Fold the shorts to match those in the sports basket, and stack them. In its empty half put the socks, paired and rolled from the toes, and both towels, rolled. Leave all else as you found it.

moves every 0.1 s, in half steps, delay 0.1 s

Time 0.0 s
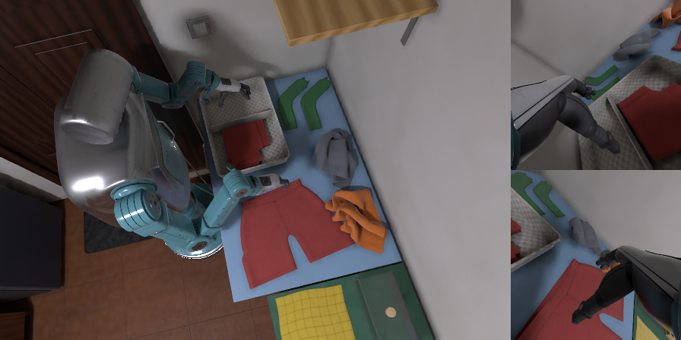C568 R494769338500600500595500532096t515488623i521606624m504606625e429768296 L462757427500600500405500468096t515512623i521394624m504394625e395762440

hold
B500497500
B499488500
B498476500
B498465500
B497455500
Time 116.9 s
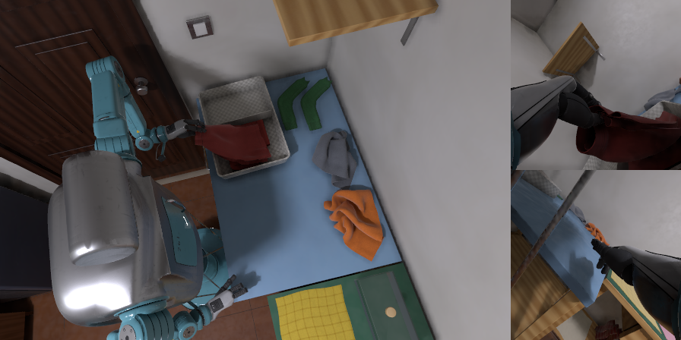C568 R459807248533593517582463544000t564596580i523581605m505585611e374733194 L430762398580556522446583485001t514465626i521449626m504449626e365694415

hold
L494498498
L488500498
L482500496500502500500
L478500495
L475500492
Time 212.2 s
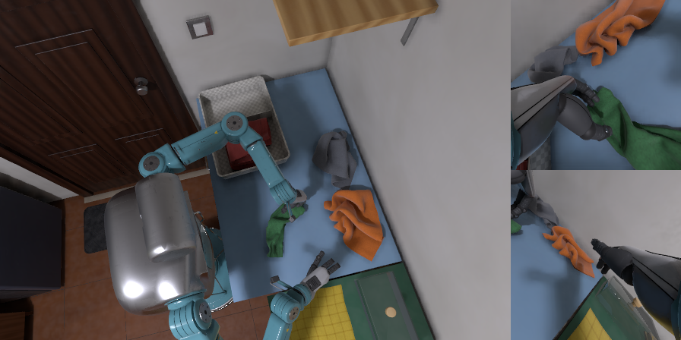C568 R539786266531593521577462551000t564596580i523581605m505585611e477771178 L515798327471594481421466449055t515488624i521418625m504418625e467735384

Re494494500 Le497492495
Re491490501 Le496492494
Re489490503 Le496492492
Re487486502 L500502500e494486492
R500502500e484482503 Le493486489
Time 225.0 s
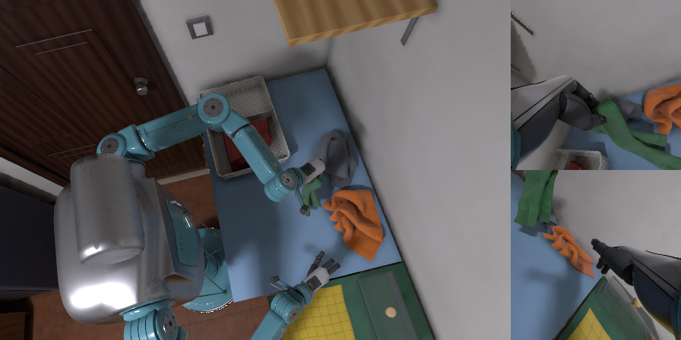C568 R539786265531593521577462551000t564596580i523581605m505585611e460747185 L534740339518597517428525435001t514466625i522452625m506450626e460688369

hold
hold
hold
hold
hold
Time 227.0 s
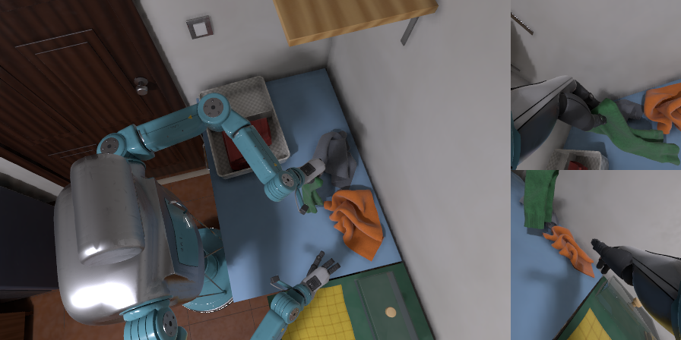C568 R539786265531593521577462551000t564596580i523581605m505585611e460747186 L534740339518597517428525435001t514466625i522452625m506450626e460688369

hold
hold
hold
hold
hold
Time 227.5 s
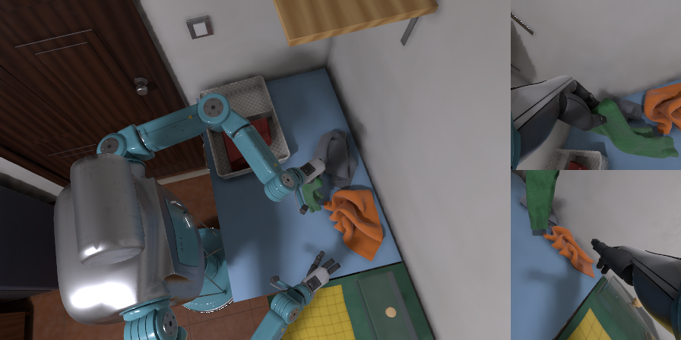C568 R539786265531593521577462551000t564596580i523581605m505585611e460747185 L534740339518597517428525435001t514466625i522452625m506450626e460688369

hold
hold
hold
hold
hold
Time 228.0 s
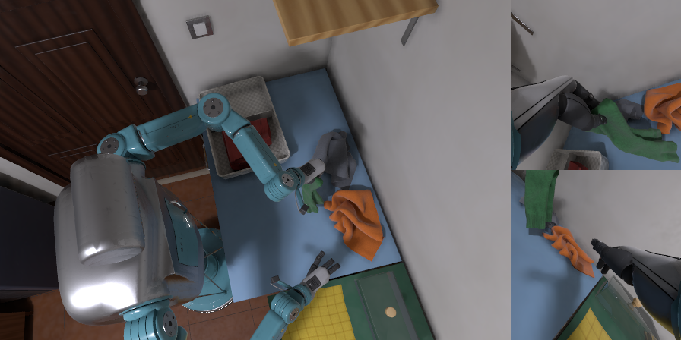C568 R539786265531593521577462551000t564596580i523581605m505585611e460747186 L534740339518597517428525435001t514466625i522452625m506450626e460688369

hold
hold
hold
hold
hold
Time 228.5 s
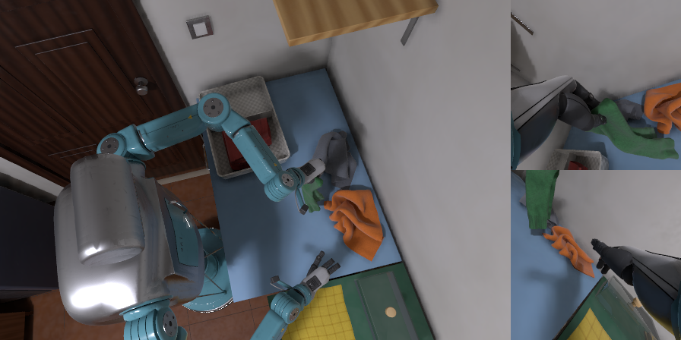C568 R539786265531593521577462551000t564596580i523581605m505585611e460747186 L534740339518597517428525435001t514466625i522452625m506450626e460688369

hold
hold
hold
hold
L497508497497498501500
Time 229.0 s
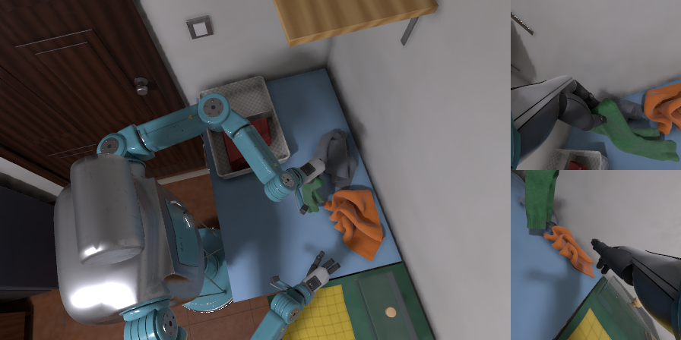C568 R539786265531593521577462551000t564596580i523581605m505585611e460747186 L534740339518597517428525435001t514466625i522452625m506450626e460688369

L491516495497498503500
L486528491497498503500
L482534490496498505500
L481538488496498505500
L479538487494498504500
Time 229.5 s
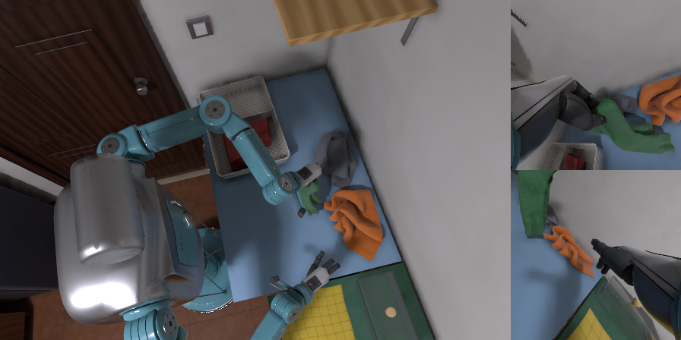C568 R539786265531593521577462551000t564596580i523581605m505585611e460747186 L530747337514598514429520433001t514467625i522452625m506450626e460692369

L480536485494498504500
L480534485496498505500
L478534483496500505500
L476534482496500505500
L476532482496500505500e502512494
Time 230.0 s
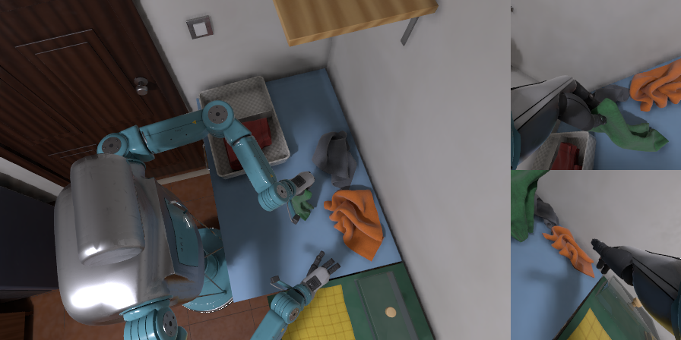C568 R539786265531593521577462551000t564596580i523581605m505585611e460747185 L524757332510599510429514431001t514467625i522452625m506450626e460697369

L475532479496500505500e502510492
L475530479497500503500
L475530479495500503500
L475530479494500504500
L476530478496500505500
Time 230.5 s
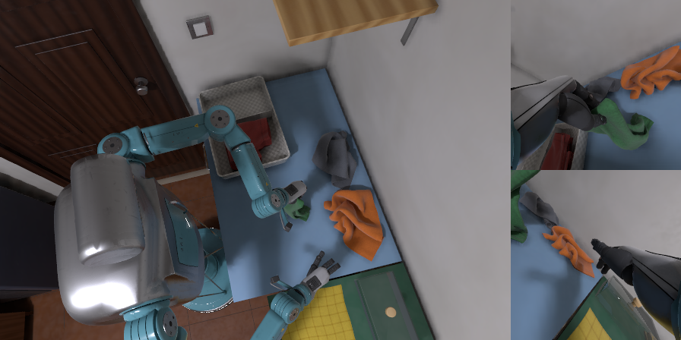C568 R539786265531593521577462551000t564596580i523581605m505585611e460747185 L518765327507600506428509431001t514467625i522452625m506450626e460701368

L474528475496500505500
L474530475496500505500
L474528477497500503500
L473530479497500503500
L476528478494500504500
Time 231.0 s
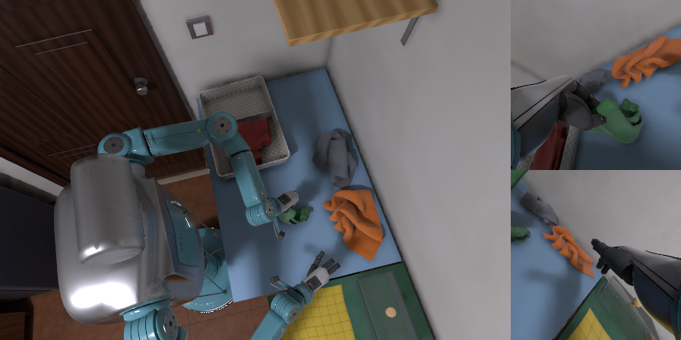C568 R539786265531593521577462551000t564596580i523581605m505585611e460747185 L511772321503600504428505431001t514467625i522452625m506450626e460706365

L476528478494500506500
L476528478493500508500e499514489
L476528478493500508500e499512491
L476528478493500508500
L474528477493500508500
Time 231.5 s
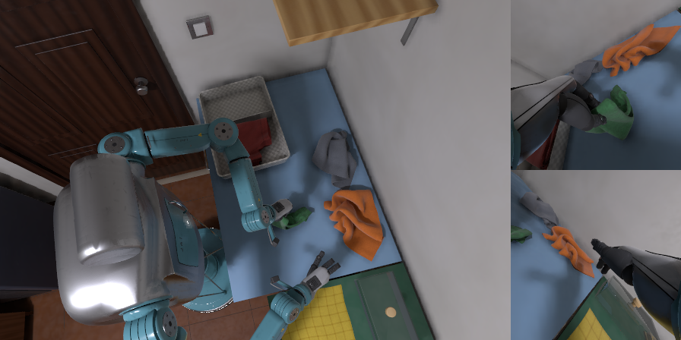C568 R539786265531593521577462551000t564596580i523581605m505585611e460747186 L504780314496600497428495431001t514467625i522452625m506450626e460711363

L474528477491500508500
L476526476491500508500
L474526475493500508500
L474526475493500508500
L474528477493500508500
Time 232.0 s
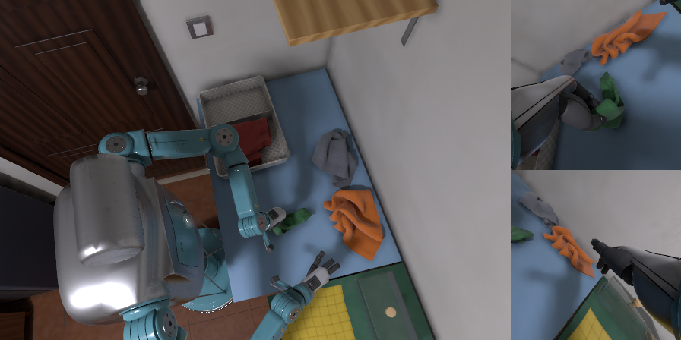C568 R539786265531593521577462551000t564596580i523581605m505585611e460747186 L498786308490599491429487431001t514467625i522452625m506450626e459716361

L476526478491500508500
L479520481494500506500
L486514485496500505500
L492508493
Le502496501
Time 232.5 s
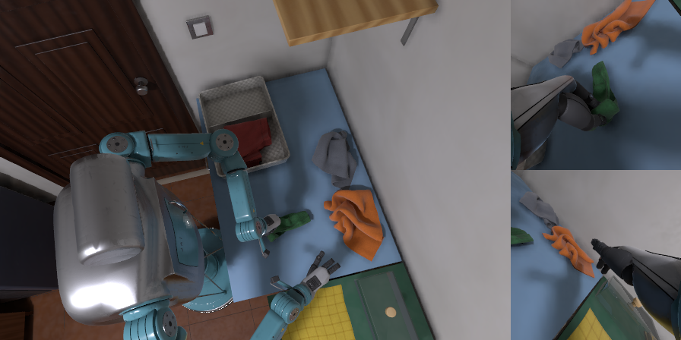C568 R539786265531593521577462551000t564596580i523581605m505585611e460747186 L492792303484598486430479432001t514467625i522452625m506450626e458721359

L500500500
hold
hold
Ri500501501
Rt499502498i500513506m500506504
Rt496504497i501534508m500528509
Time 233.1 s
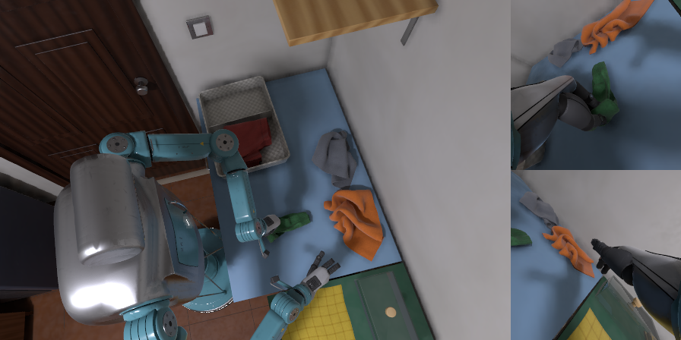C568 R539786265531593521577462551000t564596580i524584607m505586612e460747186 L492792303484598486430479432001t514467625i522452625m506450626e458720359

Rt494506495i502550499m500548504
Rt495505497i503547487m500559487
Rt495504498i502525488m500540483
Rt496502500i501510492m500520486
Rt497502499i500505495m500506494
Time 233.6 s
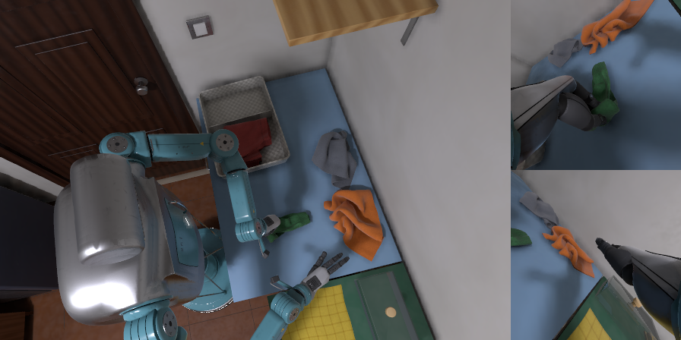C568 R539786265531593521577462551027t557603575i526639601m504651605e460747186 L492792303484598486430479432001t514467625i522452625m506450626e458720359

hold
R494502498 L499500502497500501500
R481506494t501500500 L497502501497502503500
R465510491500498500500i500500499 L495504503494502504500
R447514487499498502500 L492506504493504508500
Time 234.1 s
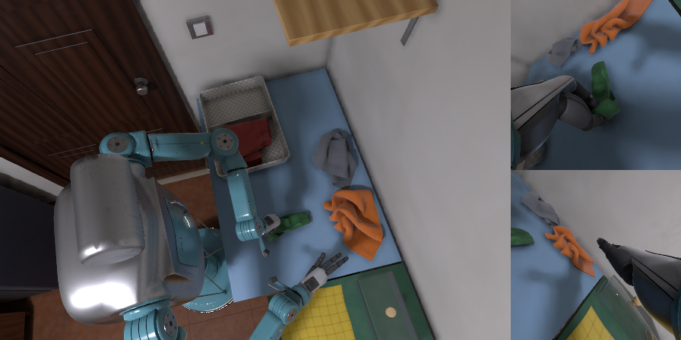C568 R535787264531593521577462552030t557603574i526643597m504653602e457747184 L492792303482597484430476433001t514467625i522452625m506450626e458721360

R435516486499498502500 L494508506491504510500
R432520489499498502500t499500500 L494508506490504511500
R433520491499498502500 L495508509490504511500
R434518496499498502500 L495508509490504511500
R435518498497496501500 L496510507490504511500
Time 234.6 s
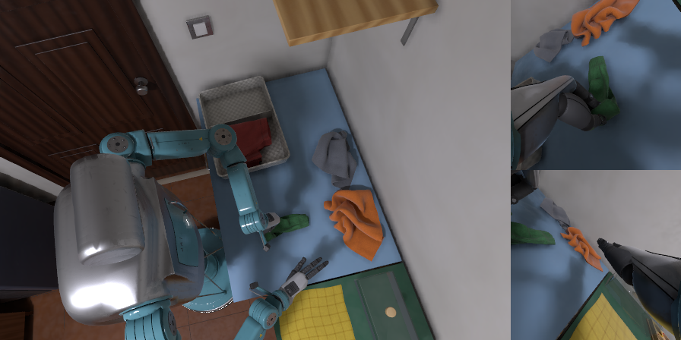C568 R518791261529593521577464553030t556604575i526643596m504653602e445748178 L490794304472593476430464438001t514467625i522452625m506450626e456722365

R439518499 L498510508490504511500
R441518500499498502500 L499508508491504510500
R442518503499498502500 L499508508489504509500
R444518505499498502500 L499510508488504511500
R445516508 L499510508489506515500
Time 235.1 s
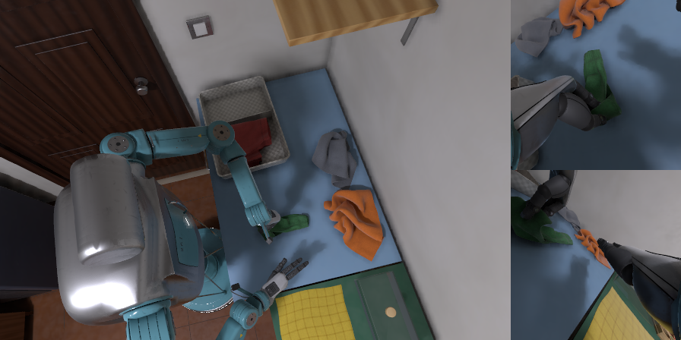C568 R503796262528594521576465555030t556604574i526643596m504653602e435749176 L489796306464588470432453445000t514467625i522452625m506450626e454723368

R446516510497500501500e461508504 L501510509488506519500
R447516515 L503512509484504522500
R450516520499502502500 L506512508483504522500e499506497
R448516525 L508512509483506522500
R447516529499502502500 L508512509484506522500
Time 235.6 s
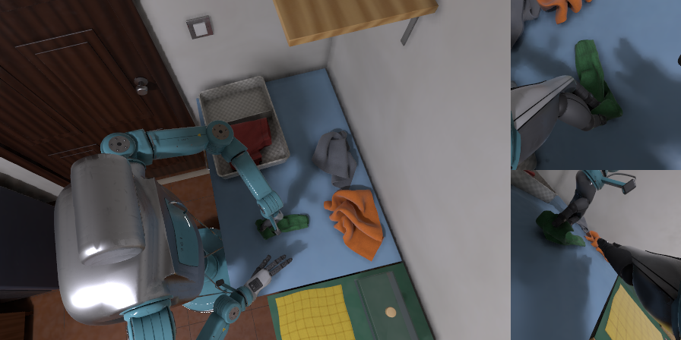C568 R489800265527594520577466555030t556604574i526643596m504653602e423751179 L489799308447575461439434455000t514467625i522453625m506450626e453725369

R448516532 L510512509484506522500
R449516536 L511512512484506522500
R449516540500502500500 L513512511484506522500
R454514540 L511512510487504521500
R466510533499502502500 L508510507489504515500
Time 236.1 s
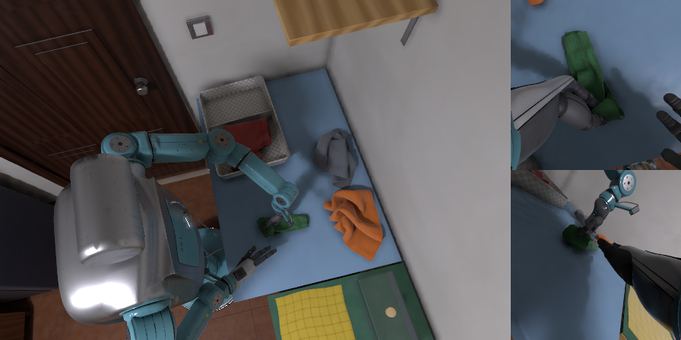C568 R476804274527594519578467554030t556604574i526643596m504653602e409756188 L491801310431556454453417469000t514467625i522453625m506450626e454729363

R478508522 L504508506493502510500
R491504510 L503504503
hold
hold
L500500500
hold
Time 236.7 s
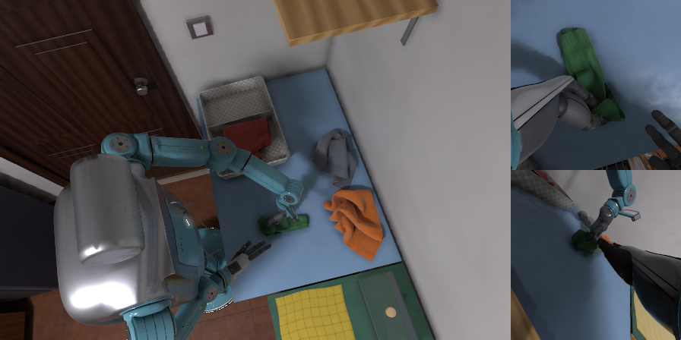C568 R472805278526595519578468553030t556604574i526643596m504653602e404757193 L492802311427550453458413473000t514467625i522453625m506450626e455730356

R504500508501500498500
R507500517501502496500
R515502526501502496500
R519506533503504497500
R519512533504504495500
R517512533504504495500
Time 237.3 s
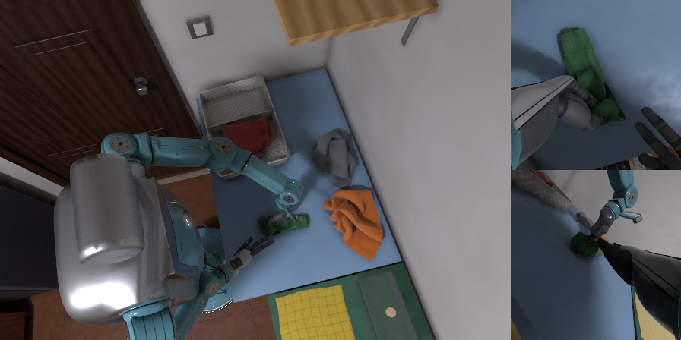C568 R474806283529594519578465552030t556604574i526643596m504653602e404760199 L492802311427550453458413473000t514467625i522453625m506450626e455730356

R516514530502504494500e500514538
R514518528502506494500e506512533
R513524525503506497500e510512528
R510528522503506497500e510512526
R507528517503506499500e510510522
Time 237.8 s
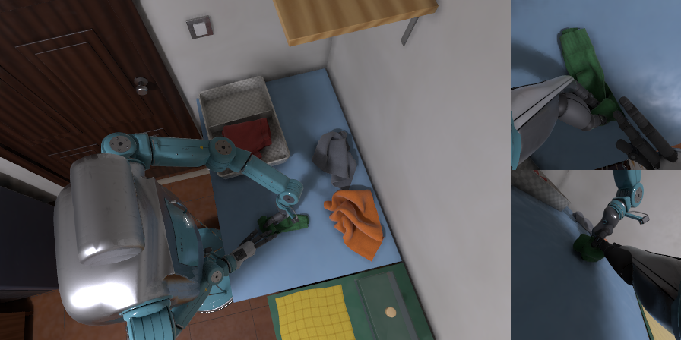C568 R479811292535592520579460547030t556604574i526643596m504653602e405764210 L492802311427550453458413473000t514467625i522453625m506450626e455730356

R505524512501506498500e509506518
R504514508
hold
hold
hold
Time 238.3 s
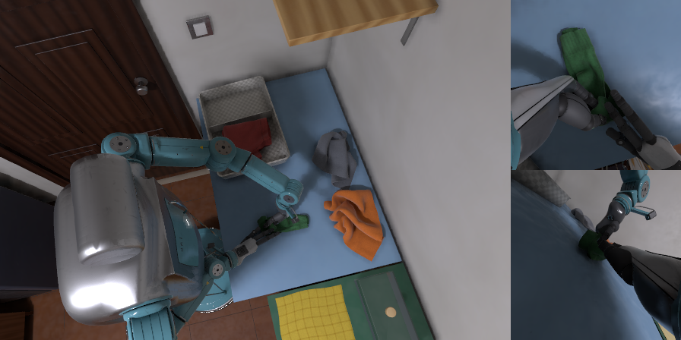C568 R480815294536591520580459544030t556604574i526644596m504653602e406765213 L492802311427550453458413473000t514467625i522453625m506450626e455730356

R497502501500504500500i501500501
R496504505500510500500e495502515
R496504511500516500500e499504523
R496504518500518500500i500499501e502506528
R496506518500520500500i500500499e502506532
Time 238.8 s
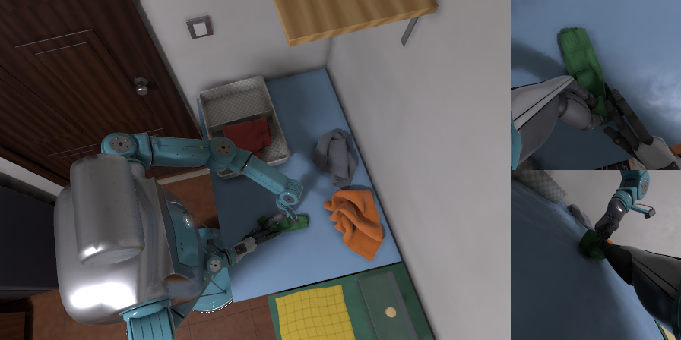C568 R479816295538591517583459537030t556604574i527644597m504653602e405766215 L492802311427550453458413473000t514467625i522453625m506450626e455730356

R494506517500522500500i500500499e507506532
R494506517500522500500i501500500e511506531
R494506517500520500500e514506530
R495504515500516500500e513506525
R499504510498512499500e511504518
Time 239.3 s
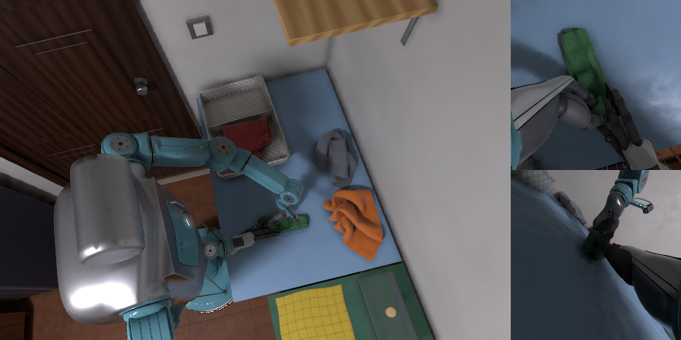C568 R478817299541591510589458520030t556604574i526644596m504653602e407767223 L492802311427550453458413473000t514467625i522453625m506450626e455730356

R500502506
Rt500501500i501498501
R499502502
hold
Ri502500501
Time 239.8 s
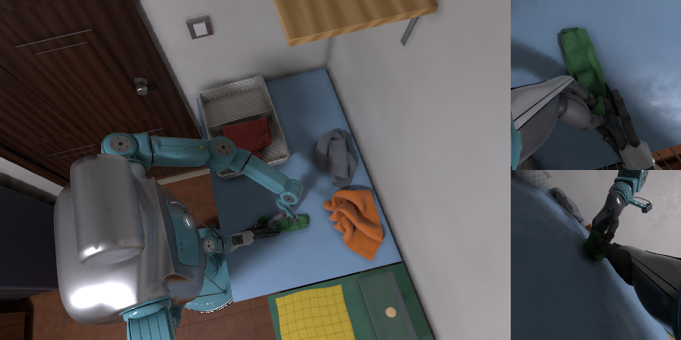C568 R478817300542591508589458516029t556604574i525643597m504653602e408768226 L492802311427550453458413473000t514467625i522453625m506450626e455730356

Ri503499502 Lt499498498
Ri503499501 Lt497514500
Lt497514500
Ri503498502 Lt498512500
hold
Ri503498503
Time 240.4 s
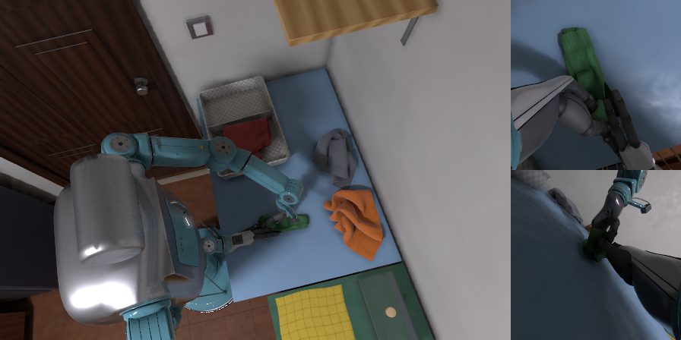C568 R478817300542590508589457516029t556604574i526644595m504653602e408768226 L492803312427550453458413473006t511482625i520463620m505459622e455730356

hold
Ri503498503
Ri503498503
hold
Ri503498502
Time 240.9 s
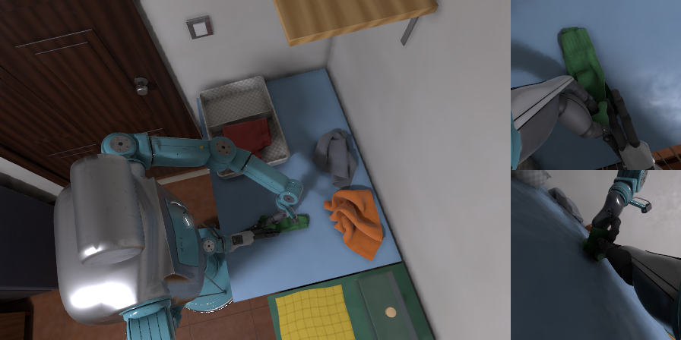C568 R478817300542591508589457516029t556604574i527643598m504653602e408768226 L492802311427550453458413473007t510485625i519467618m505459621e455730356

R500502500i503500500
Rt499500501i502500499
Lt501491499
Lt501486500
Rt501499500 Lt502482499
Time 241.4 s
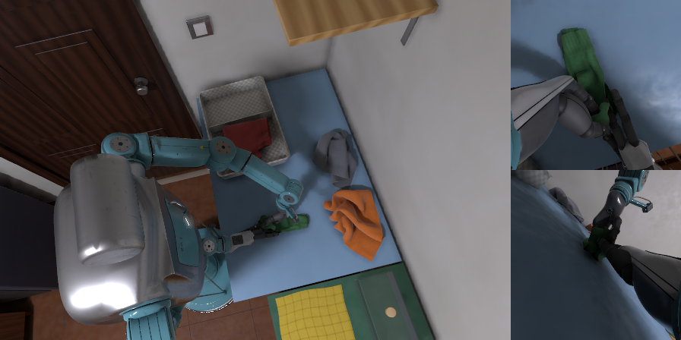C568 R478818300541591508589458516028t556604575i528642599m504653602e408768226 L492802311427550453458413473004t510482625i519468617m505459621e455730356

Ri501501498 Lt502483498
Rt500499500i501502498 Lt503480497
Rt499500500 Lt503480497
Ri501503497
Lt503480497
Rt499501500 Lt503479497
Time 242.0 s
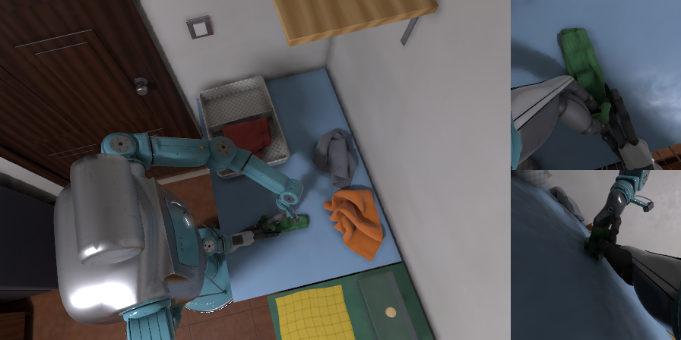C568 R478818300541591508589458516030t556603574i526643598m504653602e408768226 L492802311427550453458413473002t511478626i519465619m505458622e455730356

hold
Lt504478496
Lt504477495
Ri503502497 Lt504477495
hold
Re508502496
Re527506488
Re546508481
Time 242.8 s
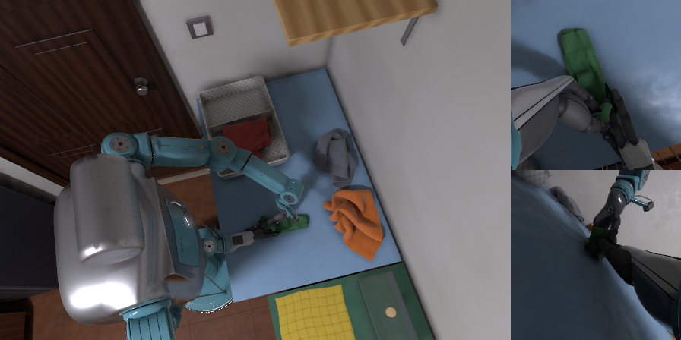C568 R478818300541591508589458516029t555604574i526643596m504653602e409768226 L492802311427550453458413473001t511477626i520463620m505458622e455730356

Re555508480
R497498501e552506481
R489498494500498500500e539502477
R476498488500494500500e515498473
R466498483498490499500i503501499 Lt505477495
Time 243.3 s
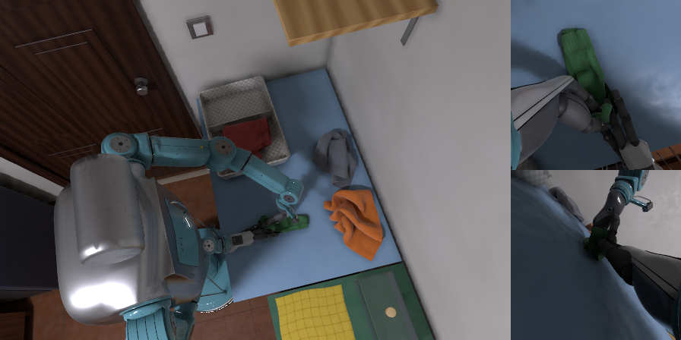C568 R477818299541591508589458517030t555604574i527644595m504653602e421769219 L492802311427550453458413473001t510476626i520463620m505457622e455730356

R457498482499490497500i502500500
R459492489501488498500t501500500i501500501e476492471
R465488497500486500500 Lt505477495
R473482506498488499500i500499502
R480484510498490499500t501500500i499498502
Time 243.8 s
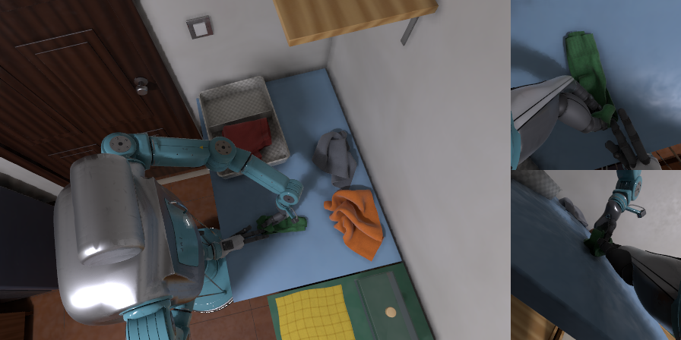C568 R468816297541591512587457525030t556604574i529645595m504653602e417768213 L492802311427550453458413473000t510475626i520462621m505457622e455730356

R491490508
Ri498499500 Lt505477494
R500500500t497501500
hold
Rt499500500 Li499506497m499501499
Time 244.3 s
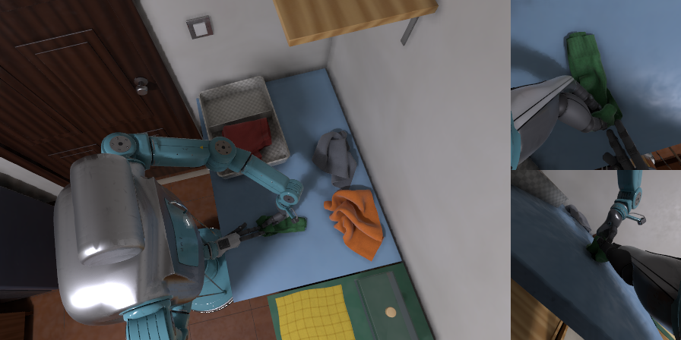C568 R465814298540591513586457529029t556604574i527643597m504653602e416767212 L492802311427550453458413473000t510474626i520461621m506457623e455730356

Li500494502m499493500
Li500494502
Lt505479494i500494502m500492501
Lt506480494i500494502m500492502
Lt506481495i500494502
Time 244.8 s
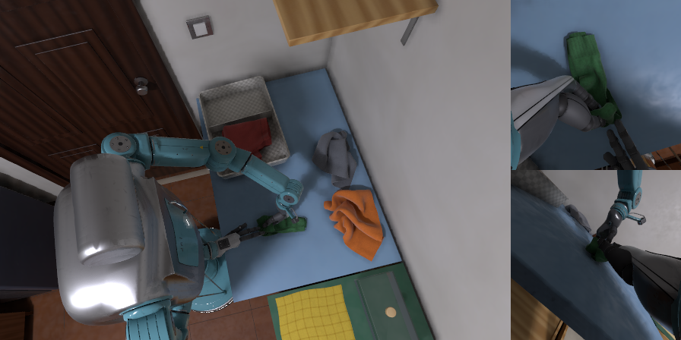C568 R465814298540591513586457529029t555604574i527643597m504653602e416767212 L492802311427550453458413473001t510467624i520454624m505447623e455730356

Li500494502
Li501494502
Li501494501
Li501494501
Li500494501
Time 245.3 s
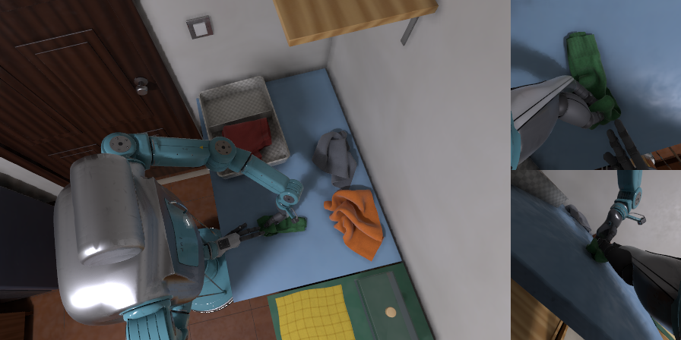C568 R465814298540590513586457529029t555604574i527643597m504653602e416767212 L492802311427550453458413473002t513458623i522442628m504441625e455730356

Li500494501
Li500494501
Li500494501
Li501494501
hold
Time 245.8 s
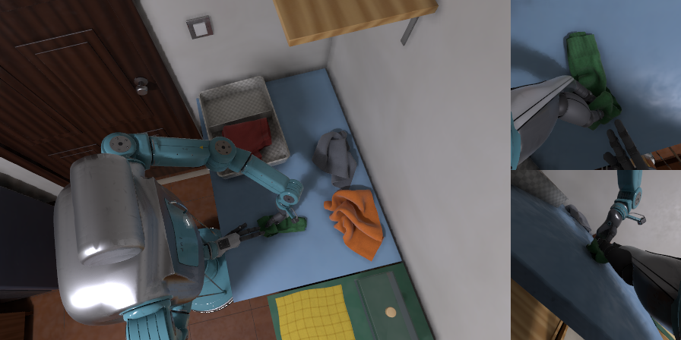C568 R465814298540590513586457529029t555604574i527643597m504653602e416767212 L492802311427550453458413473003t515455622i522434629m504440626e455730356

hold
Lt500495498
Lt497514502i499494500m500496499
hold
Lt496521503i499494500
Lt494527503i500494501
Lt495527501
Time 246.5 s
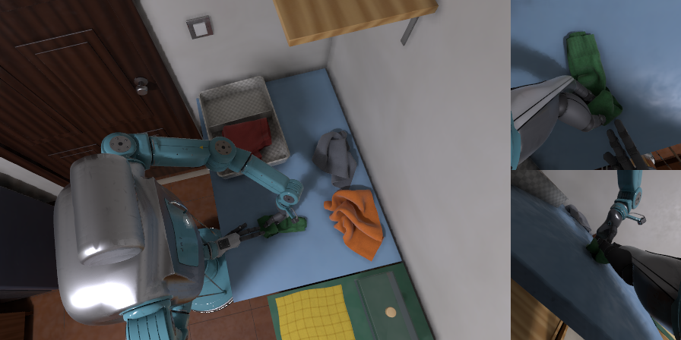C568 R465814298540590513586457529029t555604574i527643597m504653602e416767212 L492802311427550453458413473019t513467624i521431629m504437625e455730356

Lt495527499i500494500m500498501
Lt496523497i500494500
Lt497518497i500494500
Lt498515496
Lt499511496
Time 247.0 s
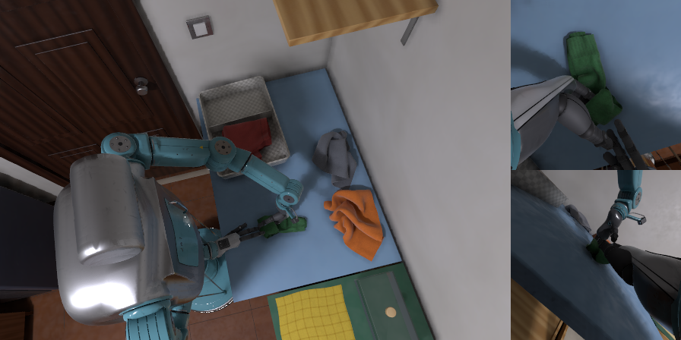C568 R465814298540590513586457529029t555604574i527643597m504653602e416767212 L492802311427550453458413473059t506506624i521427629m504436625e455730356

Lt499508497i500496499
hold
Li500497499
Li500502499
Li500503499
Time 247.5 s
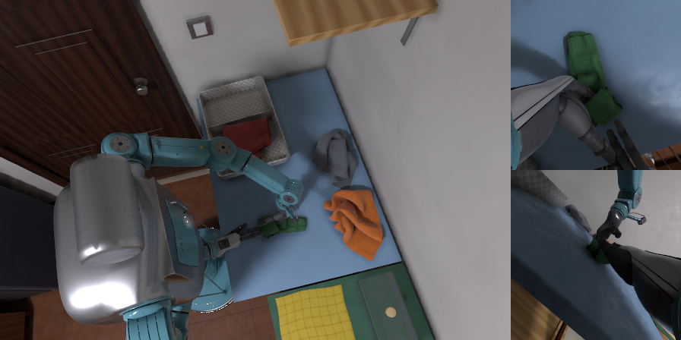C568 R465814298540590513586457529029t555604574i527643597m504653602e416767212 L492802311427550453458413473071t505517620i521427628m504436625e455730356

R503500503 Li500504499
R510498507 Li500503499
R518498510 Li500503499
R527498513
R531498516502500501500
R531498516
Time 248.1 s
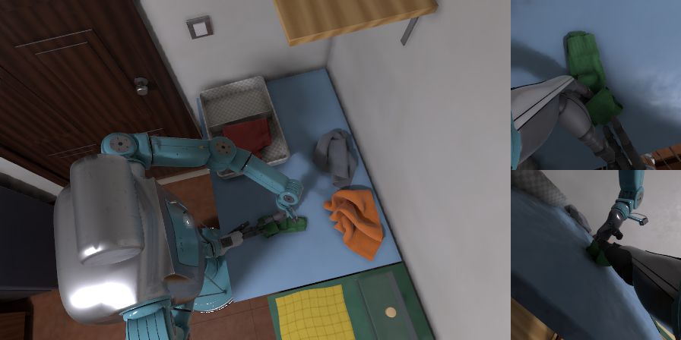C568 R469813300541590513586457529029t555604574i527643597m504653602e418768214 L492802311427550453458413473068t505517620i521432626m504436625e455730356

R529502514
R525508512
R522512509
R517516507
R511514504
